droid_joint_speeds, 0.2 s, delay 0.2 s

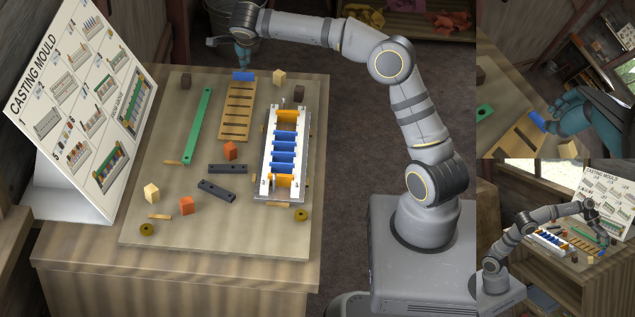R joints 55 33 46 68 -59 80 79, 486 -307 71, -1 0 -100, 2 -100 0, 13, tips 13 26 104, 20 52 105, 5 52 105. Torso joints 359. Base. Camera 360 1114 1112, 7 -72 -69, -100 -9 -1

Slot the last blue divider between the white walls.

[0.00, 0.00, 0.00, 0.00, 0.00, 0.00, 0.00, 0.83, 0.000, 0.000, 0.000, 0.000, 0.000, 0.000, 0.000, 0.000, 0.000, 0.000, 0.000, 0.000, 0.00]
